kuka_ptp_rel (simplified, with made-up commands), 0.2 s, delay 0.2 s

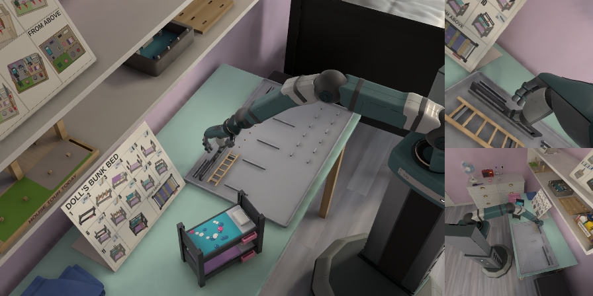R joints 70 77 61 5 7, 327 -668 72, 7 2 -100, 26 -97 0, 19, tips 15 30 124, 24 64 125, 6 64 126. Torso joints 757. Base. Camera 1174 259 1508, -46 -48 -75, -71 70 -1

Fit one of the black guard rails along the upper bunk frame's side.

PTP_REL {A1 -0.02, A2 1.81, A3 -1.24, A4 -0.59, A5 0.02}
GRIP(19.0)
